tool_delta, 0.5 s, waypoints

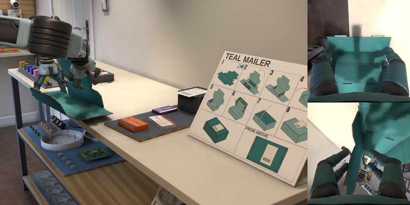R -257 314 1407, -6 61 79, -79 46 -42, 43, tips 19 -30 131, 19 30 131, -19 30 131, -19 -31 131. L -478 442 1707, 0 100 0, 83 0 56, 112, tips 19 67 131, 19 -67 131, -19 -67 131, -19 66 131. Base. Camera 1275, 0 28 96, 100 1 0

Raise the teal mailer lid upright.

R511599502499500476501t500500500i500500500m500500500r500505500 L500499511500500499490t500497501i500504502m500505502r500499500 B500500500
